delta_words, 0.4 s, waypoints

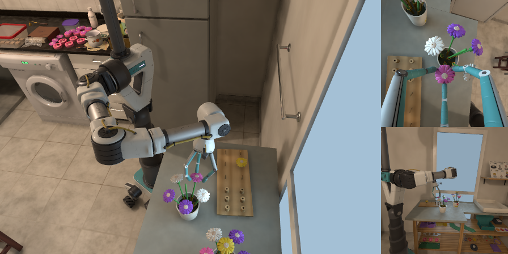R -19 930 593, -20 94 -27, -85 -3 53, 50, tips 0 -31 199, 27 16 199, -27 16 199. Base. Camera 1127, -4 73 68, 100 5 0

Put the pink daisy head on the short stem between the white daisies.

R left 2 down 9 near 3 close 15t500511498i484492496m516491495
